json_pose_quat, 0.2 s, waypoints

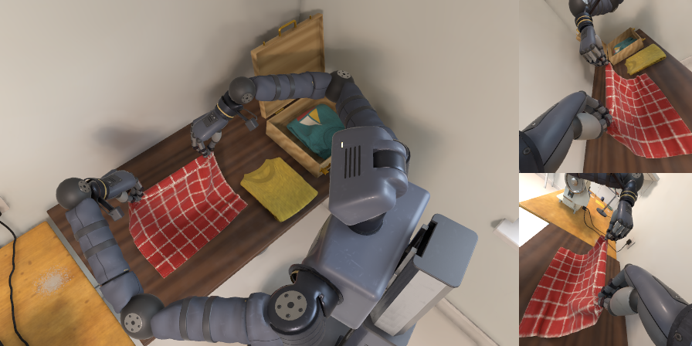R 540 -98 218, 5 9 -99, 49 87 10, 0, tips 14 41 125, 20 52 126, 4 47 125, -13 47 122, -27 49 109. L 607 143 218, 0 -10 -99, 0 99 -10, 0, tips 20 -54 120, 22 -61 126, 7 -46 124, -12 -49 122, -28 -52 109. Base. Camera 14 508 1266, 28 -49 -82, -84 -54 4
{"right": {"position": [0.540, -0.098, 0.218], "rotation": [0.012, 0.253, 0.966, 0.050], "gripper": 0.000, "thumb": [0.014, 0.041, 0.125], "index": [0.020, 0.052, 0.126], "middle": [0.004, 0.047, 0.125], "ring": [-0.013, 0.047, 0.122], "little": [-0.027, 0.049, 0.109]}, "left": {"position": [0.607, 0.143, 0.218], "rotation": [0.001, 0.002, -0.999, 0.051], "gripper": 0.000, "thumb": [0.020, -0.054, 0.120], "index": [0.022, -0.061, 0.126], "middle": [0.007, -0.046, 0.124], "ring": [-0.012, -0.049, 0.122], "little": [-0.028, -0.052, 0.109]}, "base": [0.000, 0.000, 0.000]}

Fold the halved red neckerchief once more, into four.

{"right": {"position": [0.563, -0.104, 0.198], "rotation": [0.015, 0.267, 0.962, 0.045], "thumb": [0.017, 0.060, 0.117], "index": [0.020, 0.039, 0.121], "middle": [0.004, 0.042, 0.123], "little": [-0.027, 0.050, 0.109]}, "left": {"position": [0.630, 0.137, 0.197], "rotation": [-0.001, 0.013, -0.999, 0.043], "thumb": [0.020, -0.079, 0.104], "index": [0.020, -0.040, 0.117], "middle": [0.005, -0.039, 0.120], "little": [-0.027, -0.051, 0.109]}}
